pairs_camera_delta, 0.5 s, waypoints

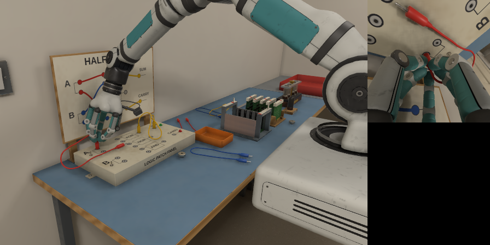R -274 46 889, -31 94 12, -76 -17 -63, 18, tips 0 -17 146, 11 -3 144, 10 14 149, -10 14 149, -11 -3 144. Base. Camera 440, 1 -94 -35

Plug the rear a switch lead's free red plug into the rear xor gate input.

position x=+0 y=+1 z=+0 rotation rx=-0.1 ry=+0.0 rz=-0.1 grip=+36 thumb thumb_x=+0 thumb_y=-31 thumb_z=+1 index index_x=+10 index_y=-4 index_z=+3 middle middle_x=+7 middle_y=+9 middle_z=-2 ring ring_x=-7 ring_y=+8 ring_z=-2 little little_x=-10 little_y=-4 little_z=+3 | base forward=+0 left=+0 turn_left=+0.0
